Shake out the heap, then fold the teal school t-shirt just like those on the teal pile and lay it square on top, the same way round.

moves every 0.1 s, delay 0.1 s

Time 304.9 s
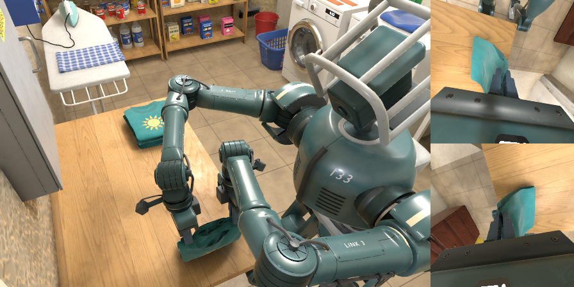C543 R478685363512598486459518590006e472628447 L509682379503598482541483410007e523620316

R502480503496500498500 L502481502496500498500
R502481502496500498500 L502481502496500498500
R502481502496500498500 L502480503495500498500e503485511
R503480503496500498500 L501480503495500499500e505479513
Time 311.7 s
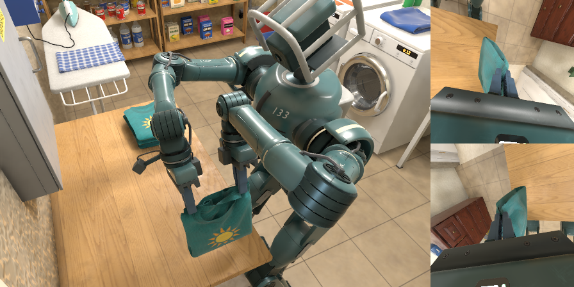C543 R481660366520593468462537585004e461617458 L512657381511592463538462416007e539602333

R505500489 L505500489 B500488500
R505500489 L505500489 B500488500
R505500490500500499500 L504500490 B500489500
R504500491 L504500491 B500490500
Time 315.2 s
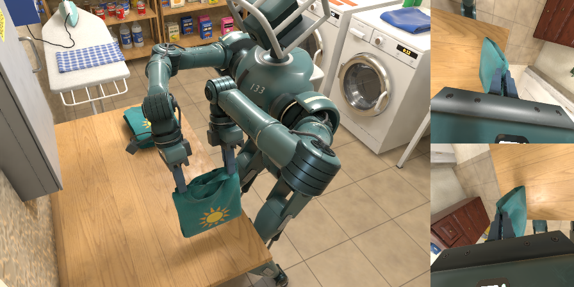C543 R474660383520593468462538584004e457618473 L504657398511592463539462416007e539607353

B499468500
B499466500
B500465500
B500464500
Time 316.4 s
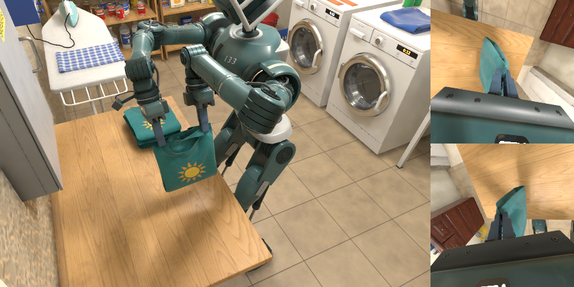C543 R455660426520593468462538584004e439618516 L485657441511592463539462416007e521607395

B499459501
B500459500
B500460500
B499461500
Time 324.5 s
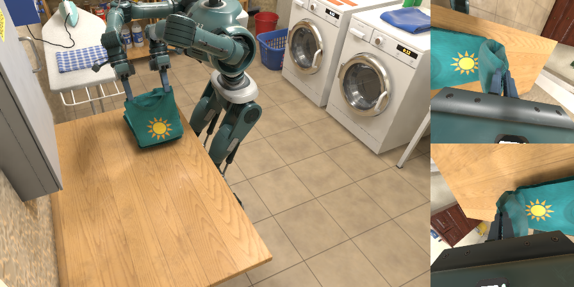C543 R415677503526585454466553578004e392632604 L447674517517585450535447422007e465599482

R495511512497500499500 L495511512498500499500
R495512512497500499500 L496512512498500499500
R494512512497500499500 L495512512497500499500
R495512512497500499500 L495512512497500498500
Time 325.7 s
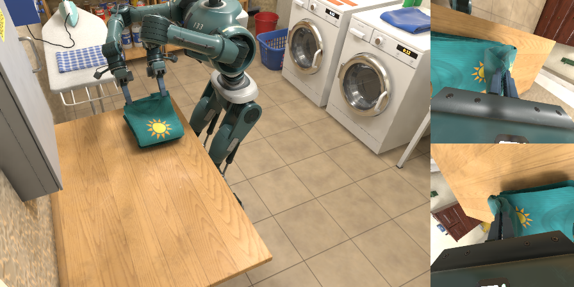C543 R409693519530578445469563571004e386645625 L440690533521578441531437429007e445609504

R495513511 L495513511498501499500
R495512511498500499500 L495512511498500499500
R495511511498500499500 L496511511498500500500
R496511511497500499500 L496511510498500500500
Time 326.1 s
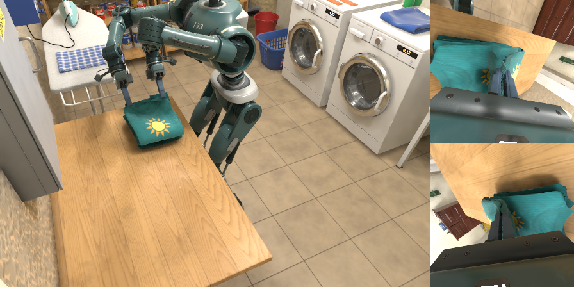C543 R407698523531576443469565569004e386648629 L439695537522576439530435430007e442613509

R496510510 L496510510498500499500
R496510509499500499500 L496510510
R496509509499500499500 L496509509499500500500
R496509509 L496509509499500500500
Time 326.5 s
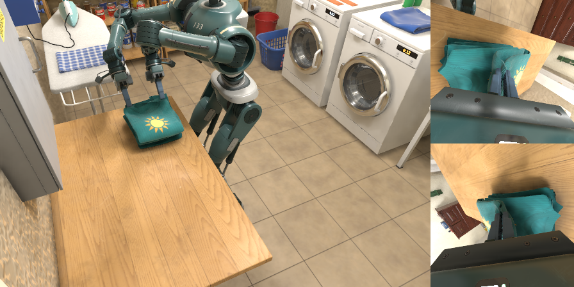C543 R405703528532574441470567568004e387652636 L437700542523574437530433432007e438618516

R496508509499500500500 L497508509
R497508508499500500500 L497508509499500500500
R497507508498500499500 L497507508498500500500
R497506508 L497506507
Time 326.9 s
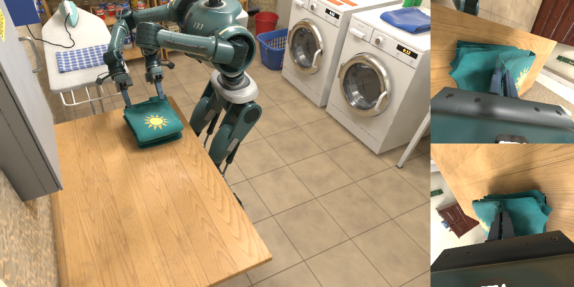C543 R404706531533573440470568567004e387654638 L435703545523573436530432433007e437621520

R498504505 L498504504
hold
L500500500
hold
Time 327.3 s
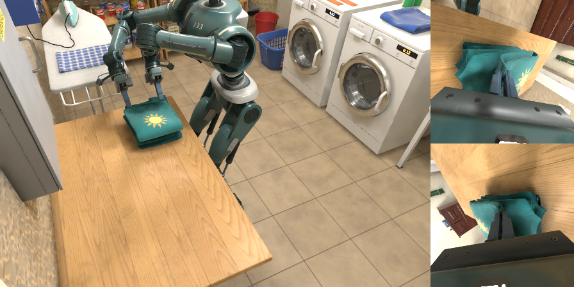C543 R403708533533572439471569566004e388656641 L434705547523572435530431434007e436623522

hold
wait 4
R499501502 L499501502500500499500
R499502503 L499503504
R498503504 L499503504499500500500
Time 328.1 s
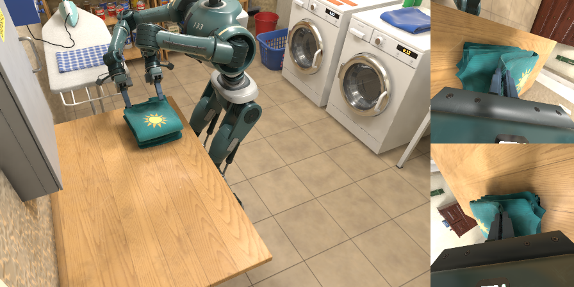C543 R403708534533572439471569566004e388656641 L434705548524572435529431434007e436623522

R499503504499500500500 L499503504499500500500
R498503505 L498503504
R498503505 L498503505
R498503504 L499503505
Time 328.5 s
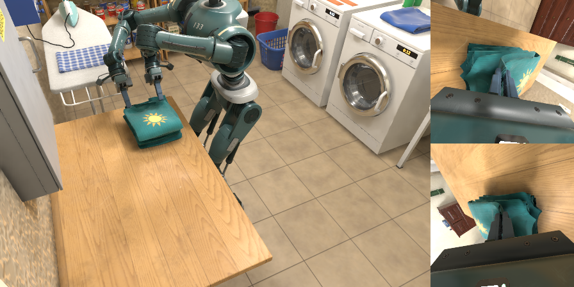C543 R402709536533571438471570565004e388657644 L434707550524572434529430435007e435625525

R499503504 L499503504
R499503504 L498503504499500500500
R499503504499500499500 L498503504e499506503
R498503504 L499503505e498511502
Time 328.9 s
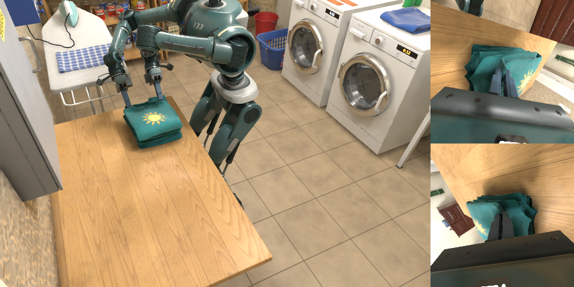C543 R402711537534571438471570565004e389658645 L433708551524571434529430435007e435627527

R498503504 L499503504e498512499
R499502503
L500501501
hold
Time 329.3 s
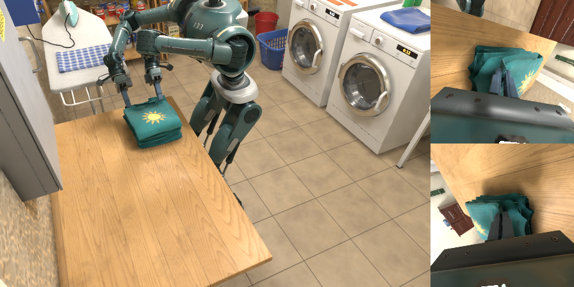C543 R401712539534571438471571565004e389658646 L433709552524571434529430435007e435630526

hold
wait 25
R500500500500500500510 L500500500500500500503
R500500500500500500506
R500500500500500500512 L500501500500500499510
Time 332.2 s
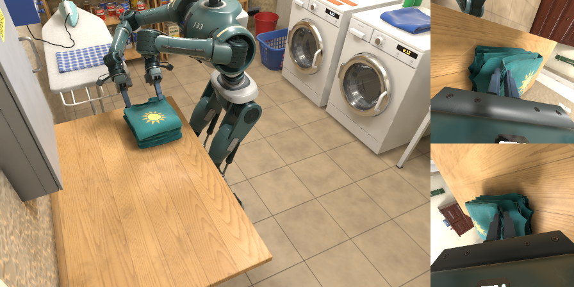C543 R401712539534571438471571565010e389658646 L433709552524571434529430435010e434630527

R500501500 L500501501
R499501501
hold
L499500500
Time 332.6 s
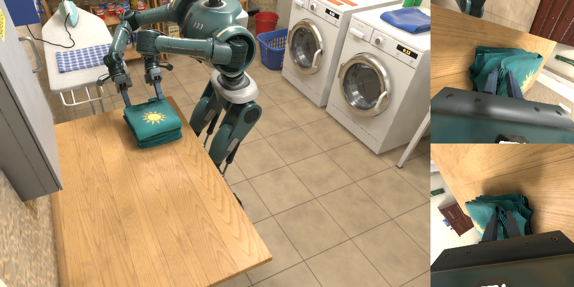C543 R401712539534571438471571565020e389658646 L433709553524571434529429435020e434630527

R500500500
hold
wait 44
R500500501501500501500 L500500501501500501500
R499499502502500501500 L499499502502500501500
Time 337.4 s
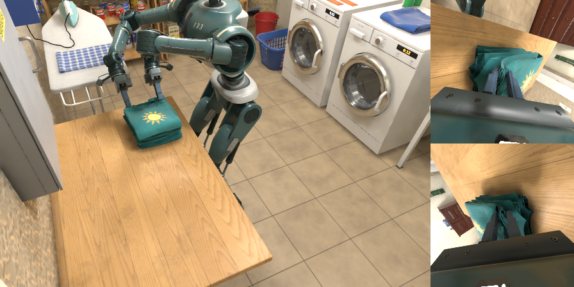C543 R401712539534571438471571565020e389658646 L432709553524571434529429435020e434630527

R498497503503500501500 L498497503503500502500
R498496504503500502500 L498496505503500502500
R498494506503500502500 L498494506503500501500
R497493507503500501500 L497492507503500501500
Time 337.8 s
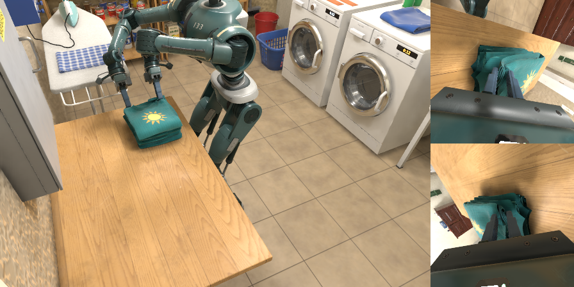C543 R400710540532574441470567568020e389655647 L432708554522574437530433432020e435629526

R497491508503500501500 L496491508503500501500
R497489509503500501500 L496490508503500501500
R496488510503500501500 L496489509503500502500
R496488509503500501500 L496488510503500502500
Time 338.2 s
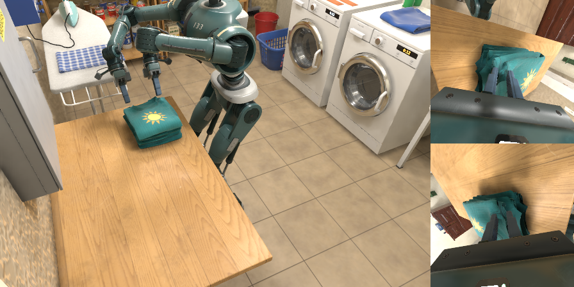C543 R399706544531577444469563571020e388651649 L430703558521577440531437429020e435626526

R497492506502500501500 L497491507
R498496503
hold
hold
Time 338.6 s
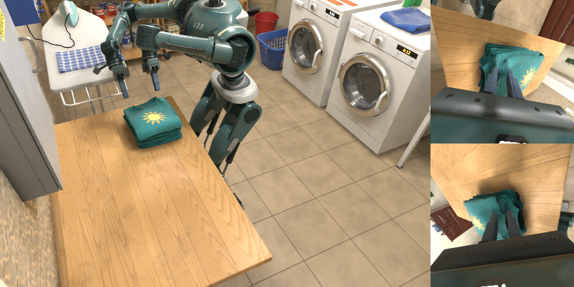C543 R398703546530579446468562572020e388650650 L429700560520579442532438428020e435625526

R503504499497499498500 L498501497
R506508499495499496500 L496502493500501501503
R506509499494499495500 L495502492499502502500
R506508498493498495500 L496502492499502502500
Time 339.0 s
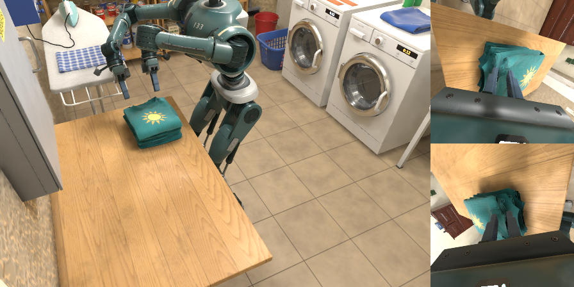C543 R399705546532576443469565569020e389652651 L428701559519579442532439428023e435625525

R505507497493498496500 L498503492499502502500
R505507496494498496500 L500504492
R504506495496499497500 L501505493
R503506494 L502506494
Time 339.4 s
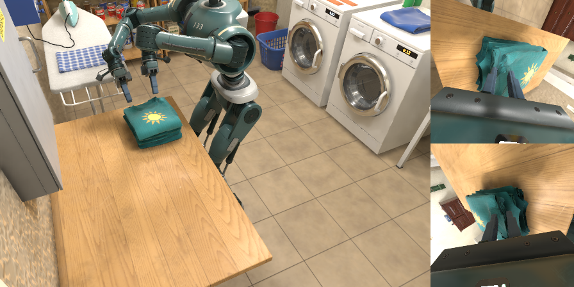C543 R402709544539567437472574562020e391659652 L427702555516578440532438428023e436624523

R504506493 L503507494
R504505492e498499492 L503508493
R504505491 L503509493
R504504491 L503509493
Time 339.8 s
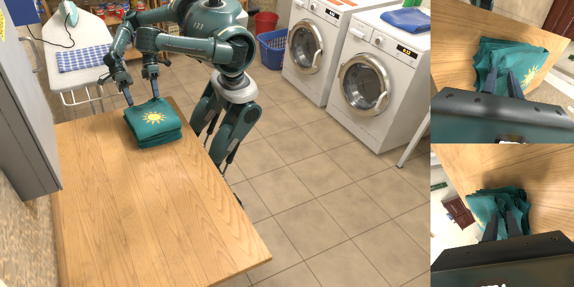C543 R403711541540566437473574561020e390660649 L428705552516578440532438428023e436626521

R503503494 L502506495
hold
hold
hold
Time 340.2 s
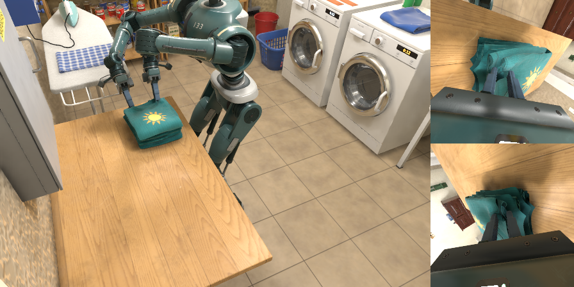C543 R404712539540567437473574561020e390660648 L429707551516578440532438428023e436626520

hold
R500501500502500501500 L500499501500500501493
R500502500504500502500 L500499501500500501486
R500502501506500502500
R500502501506500502500 L499500500500500500497
hold
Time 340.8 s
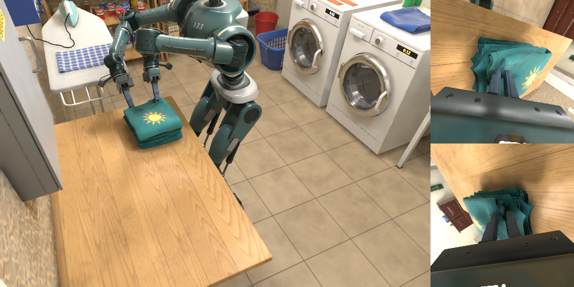C543 R404712539538570440471571565020e389658646 L429707551515579440532439428008e436626520

L500500500500500499505
hold
L500500500500500500495
hold
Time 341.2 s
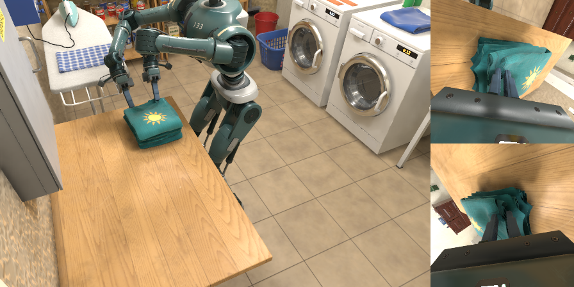C543 R404712539537573442470568567020e389657645 L429707551516578440532438428008e436626520

hold
hold
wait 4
R499501502 L499501502499500500500
R498501503 L498501504
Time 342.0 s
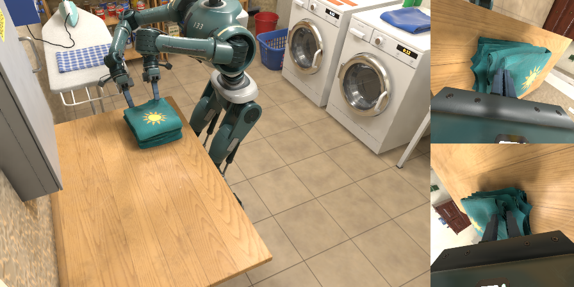C543 R404712540537572442470568567020e389657645 L429707551515578440532438428002e435626521

R497501504 L498501504499500499500
R497501505 L498501504499500499500
R498501505 L498502504498500499500
R498501504 L498502504
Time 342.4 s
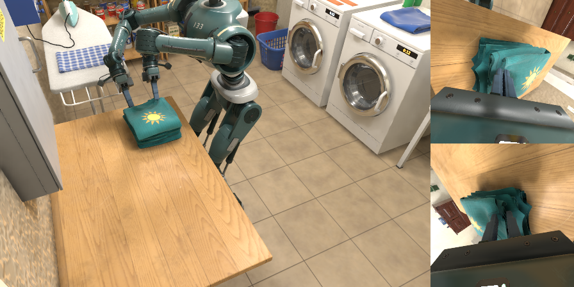C543 R403712541537572442470568567020e389657647 L428708553516577438531437429002e435628524

R498501504 L498501504499500500500
R497501504 L498501504499500500500
R497501505 L498502504498500499500
R497502504 L498502504
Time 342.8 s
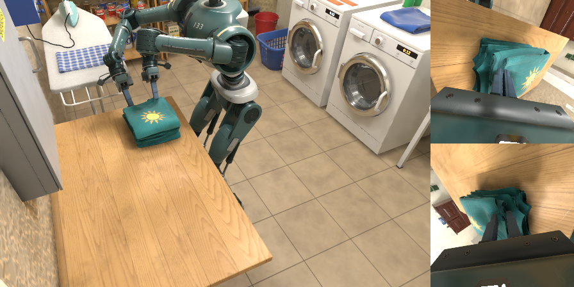C543 R402712543537572442470569567020e389657648 L427708554517576437531435431002e435629526

R497502504 L498501503499500499500
R497502504 L498501503499500500500
L498501502499500500500
hold
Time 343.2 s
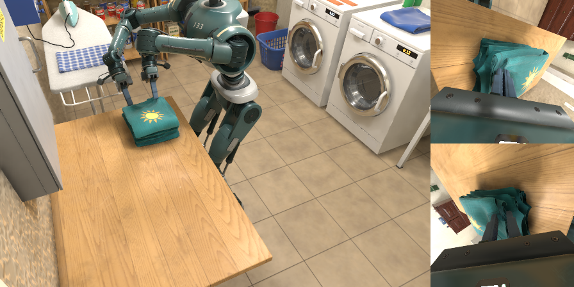C543 R402712544537572442470569566019e389657649 L427709556518574436530434432002e434630528

hold
hold
hold
R499500501499500500500
R499498501498500499500
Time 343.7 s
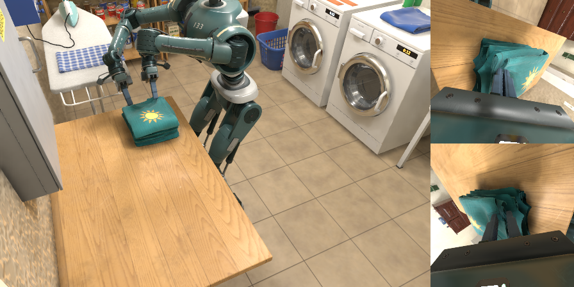C543 R401712544538572442470569566020e390657650 L427709556518574435530433432002e434630529

R500497500497500498500
R500496499496500498500
R500496499496500499500
R500496500497500499500
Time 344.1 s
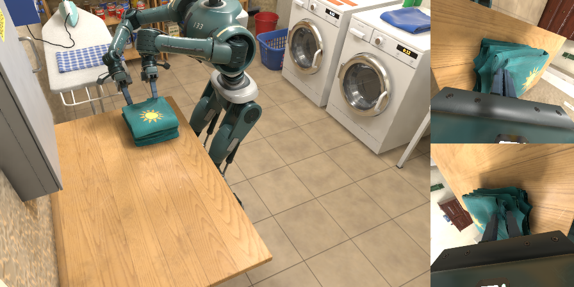C543 R401711544539568438472573563020e390659651 L426709556518574435530433432002e434630529

R500498500498500499500
hold
hold
hold
R501499498500500500493
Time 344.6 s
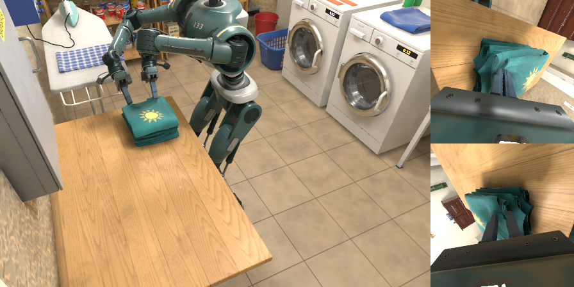C543 R401711544540567437473574561020e391659652 L426709556518574435530433432002e434630529

R502498497500500500488
R502498497
R502498498500500500495
hold
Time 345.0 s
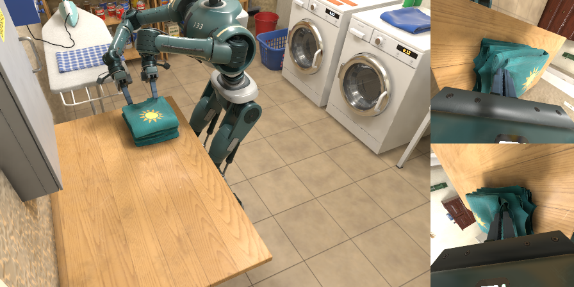C543 R402710543540567437473574561002e390659651 L426709556518574435530433432002e434630529

R501499499
hold
hold
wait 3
R499501502499500500500 L500500501
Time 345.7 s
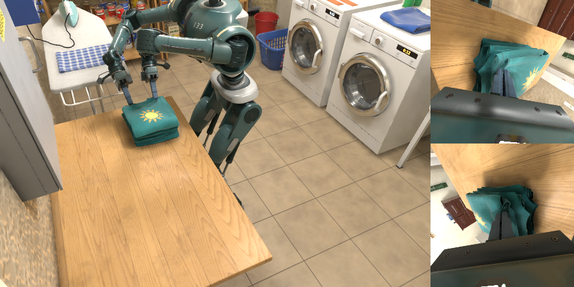C543 R402709543540567437473574561002e390659651 L426709556518574435530433432002e434630529

R498501503
R498501504498500499500 L499500501501500500500
R498501504498500499500 L499501501
R498501504498500499500 L499501501501500501500
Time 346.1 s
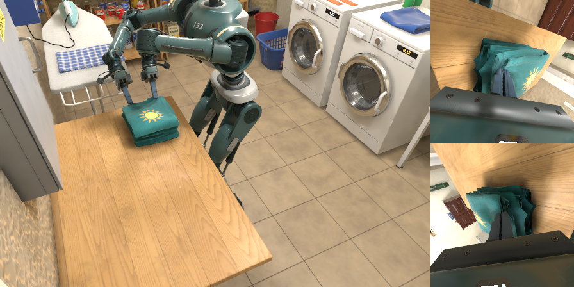C543 R402710544540565435474576560002e391660653 L426709556518575436530434431002e434630529

R498501504498500499500 L499500501501500501500
R498501504498500499500 L499500501
R498501504 L499500501501500500500
R498501504498500499500
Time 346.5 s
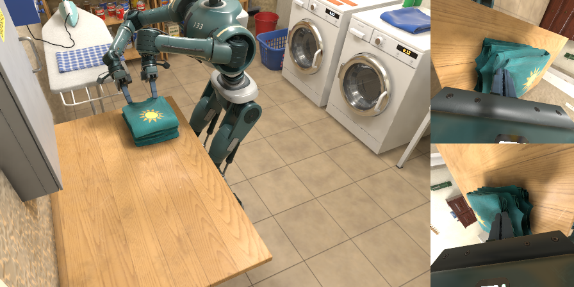C543 R401710546541563434474578558002e392661655 L426709556517575436531435431002e434630528

R498501504 L499500501501500501500
hold
R499500501 L500500501501500500500
hold
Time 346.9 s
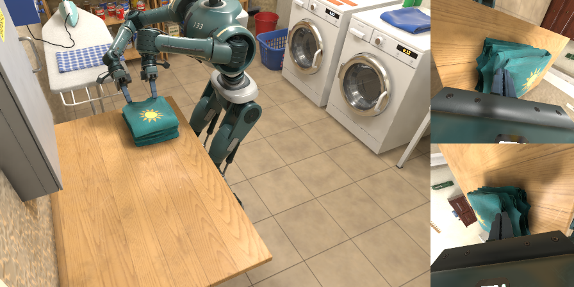C543 R400711547541562433475579557002e393662656 L426709557516576437531436430002e434630528

hold
hold
hold
L500501500
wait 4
R500500501 L500500502501500501500
R500500502 L501500504502500501500
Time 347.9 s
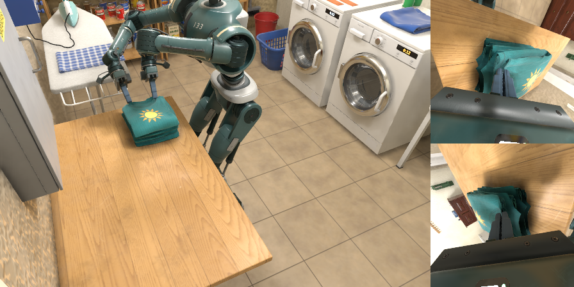C543 R400711547541562433475578557002e393662656 L426709557516577438531436430002e434630528

R499501504 L501500505502500501500
R499501504 L500500504502500501500
R499500503 L500500504503500501500
R500500503 L500500504
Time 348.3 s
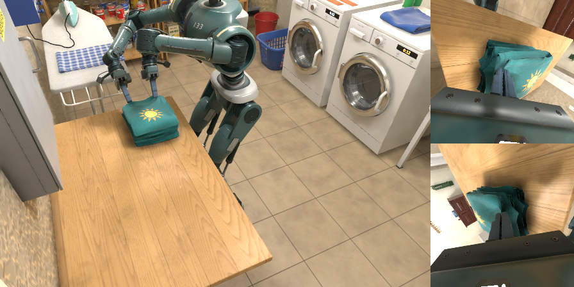C543 R400711549541562433475579557002e393662658 L426709559515579440532439428002e435629528

L500500503
hold
hold
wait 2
L500500500
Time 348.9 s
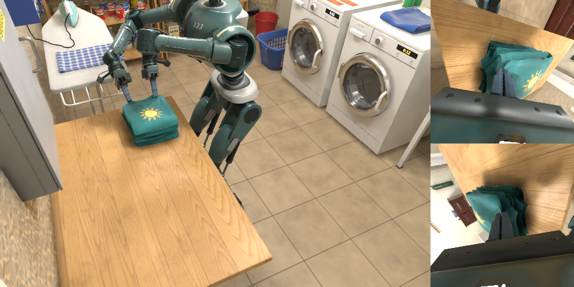C543 R400711549541562433475579557002e393662658 L426709560515579441532439427002e435629528

hold
R500500500499500500510 L500500499501500500510
R500499499499500500506 L501499499501500500506
R500499498500500500507 L501499498500500500511
R501498499 L501498499
R500498500501500500505 L500498499501500501514
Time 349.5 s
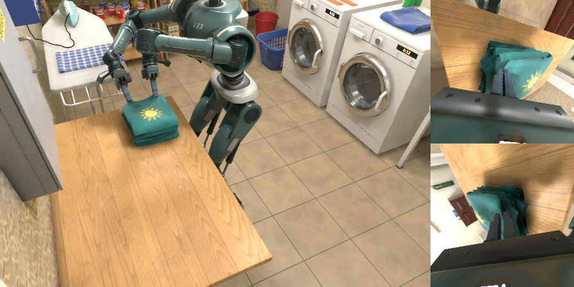C543 R400710549541561433475579556013e393662658 L426708559515579441532440427007e435629527

R499497501503500501500 L500497501503500502500
R499496502504500502504 L499496502505500502503
R499496503504500502500 L499495502505500502500
R498495504504500502503 L499494502505500502504
